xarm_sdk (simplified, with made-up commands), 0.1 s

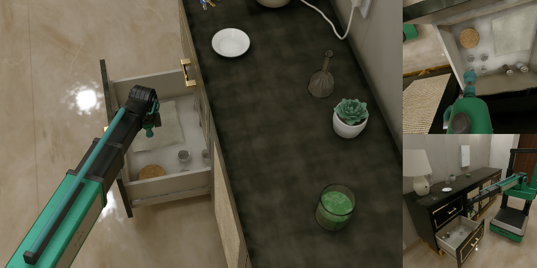R 637 -329 497, 0 0 -100, 100 0 0, 40. Camera -344 -332 1989, 53 -9 -84, -20 -98 -2
arm.set_servo_cartesian([637.5, -328.9, 496.8, -179.9, 0.1, 90.1])
arm.set_gripper_position(850)

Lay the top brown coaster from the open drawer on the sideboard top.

arm.set_servo_cartesian([637.4, -323.9, 439.7, -179.9, 0.1, 90.0])
